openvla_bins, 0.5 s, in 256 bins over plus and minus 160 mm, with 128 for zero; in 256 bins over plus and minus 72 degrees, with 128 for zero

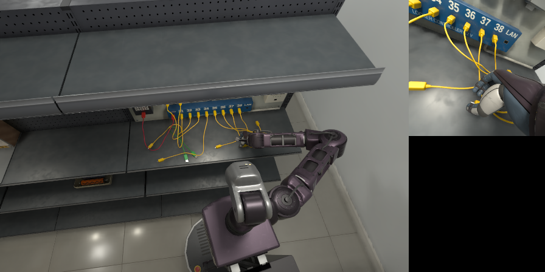R 185 38 1051, -28 56 78, 18 -77 61, 25, tips 13 21 105, 18 58 105, 3 58 105, -10 59 102, -23 60 92. Base. Camera 2001, -1 -50 -87

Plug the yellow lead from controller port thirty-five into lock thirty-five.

139 132 130 127 128 128 79 128 128 128 128 128 128 128 128 128 128 128 128 128 128 128 128 128 128
